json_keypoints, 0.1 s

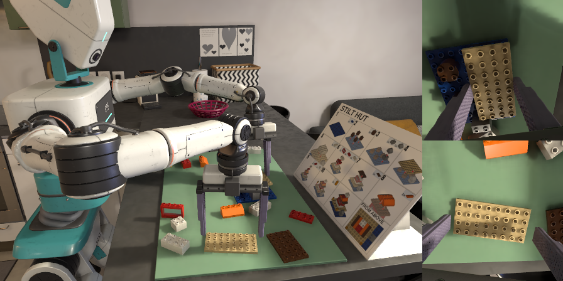R 469 -302 953, 0 0 -100, 98 -20 0, 128. L 606 -28 952, 2 -21 -98, 100 7 0, 63. Base. Camera 353 -867 1415, 11 92 -37, 99 -13 -2
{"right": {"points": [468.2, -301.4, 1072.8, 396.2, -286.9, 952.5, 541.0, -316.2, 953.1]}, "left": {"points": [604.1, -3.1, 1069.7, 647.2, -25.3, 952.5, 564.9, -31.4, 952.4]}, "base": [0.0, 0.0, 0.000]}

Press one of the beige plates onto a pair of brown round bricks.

{"right": {"points": [468.6, -301.4, 1072.6, 396.6, -287.0, 952.3, 541.4, -316.2, 952.9]}, "left": {"points": [604.7, -3.5, 1068.3, 642.9, -25.7, 951.0, 570.5, -31.0, 950.8]}, "base": [0.1, 0.0, 0.000]}
